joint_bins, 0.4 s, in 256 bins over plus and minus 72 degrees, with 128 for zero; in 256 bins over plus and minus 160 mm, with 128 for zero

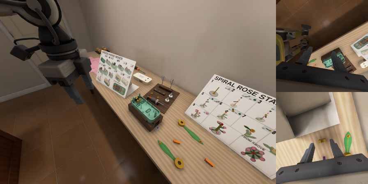R joints 102 97 -134 61 -61 59 98, 249 -671 66, 17 12 -98, 58 -82 0, 48. L joints -24 136 41 124 -51 74 -36, 331 200 344, 0 0 -100, 100 0 0, 60. Torso joints 468. Base. Head 5 42. Camera 123 7 548, 74 6 -67, 8 -100 0

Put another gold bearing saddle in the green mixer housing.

125 121 115 123 145 120 119 112 128 128 128 128 128 128 128 138 128 128 128 128 128 128
